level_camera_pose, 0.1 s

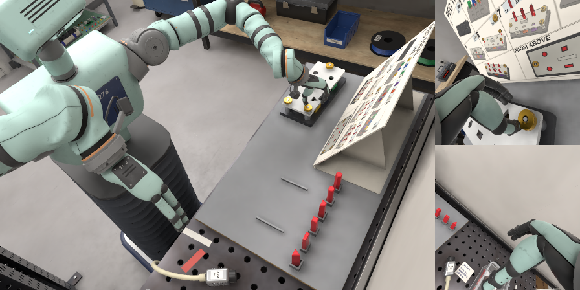R -175 463 256, 0 100 0, 76 0 -65, 81, tips 13 -10 103, 18 89 104, 3 89 105. L 175 785 756, -1 100 0, -97 0 -25, 37, tips 8 -13 104, 18 -62 105, 3 -62 105. Base. Camera 866, -14 78 62, 98 18 0
R456616314500600500576500435081t500500500i500500500m500500500 L544696439499600500403500475037t500500500i500500500m500500500 B500500500

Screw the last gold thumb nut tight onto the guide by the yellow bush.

L546696437500600500404500472027t507490500i500501500
